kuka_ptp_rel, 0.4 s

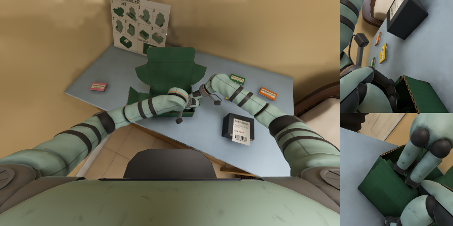R joints 41 41 -44 91 103 -76 -33, 447 -120 764, -1 0 -100, -2 100 0, 9, tips 13 29 103, 17 49 105, 4 52 104. L joints 49 13 -59 101 49 -82 23, 409 -103 812, 29 10 -95, -26 97 2, 8, tips 13 -5 104, 13 -24 73, 4 -28 75. Torso joints 237. Base. Head 0 57. Camera 126 -1 1339, 42 0 -91, 0 -100 0

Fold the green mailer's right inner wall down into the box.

R: PTP_REL {A1 0.00, A2 -0.03, A3 0.02, A4 -0.14, A5 0.07, A6 -0.01, A7 -0.13}
R: GRIP(7.2)
L: PTP_REL {A1 0.04, A2 -0.01, A3 0.03, A4 -0.11, A5 0.05, A6 0.05, A7 -0.07}
L: GRIP(10.9)
L: SET_index({index_x 4.5, index_y -7.6, index_z 7.0})
L: SET_middle({middle_x 0.2, middle_y -1.7, middle_z 0.1})
